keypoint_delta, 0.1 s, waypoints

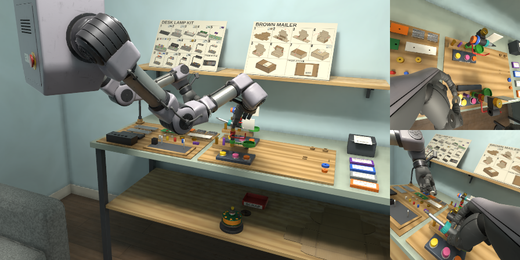R 174 396 1348, -28 92 28, 19 -23 95, 12, tips 15 32 125, 22 60 125, 5 57 125, -12 43 56, -28 40 51. L 60 399 1517, 52 41 -75, -24 -77 -59, 7, tips 16 -30 108, 22 -60 109, 5 -44 67, -12 -41 59, -27 -38 54. Base. Camera 1377, 1 30 95, 100 -2 0

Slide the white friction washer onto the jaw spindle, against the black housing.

R533555459626432635621413599t504523492i499487495m500492497r500500500l500500500 L514560399590416575577414548t501496499i500502499m500500501r500500500l500500500 B499501500
